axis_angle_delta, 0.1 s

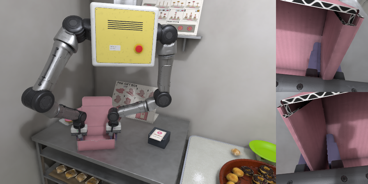R 87 42 30, 0 0 -100, 1 100 0, 19. L 89 257 24, 0 1 -100, 1 100 1, 9. Base. Camera -911 87 722, 92 -18 -34, -17 -98 5

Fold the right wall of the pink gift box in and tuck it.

right position: 0.0 0.1 -0.1; rotation: 0.70 0.23 0.68 0.4; gripper: 1.3
left position: -0.1 -0.2 -0.4; rotation: -0.99 0.03 -0.11 0.2; gripper: 0.7
base: 0.0 0.0 0.0
